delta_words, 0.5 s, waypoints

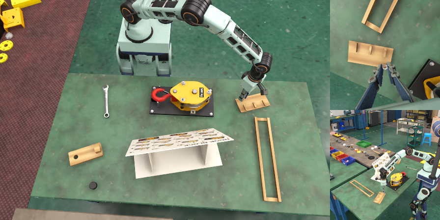R 390 1032 579, 1 100 0, -77 1 -64, 16. Base. Camera 1096, -2 90 44, 100 2 0

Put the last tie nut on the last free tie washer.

R left 98 up 51 near 28 ccw 33 close 5 B500500500
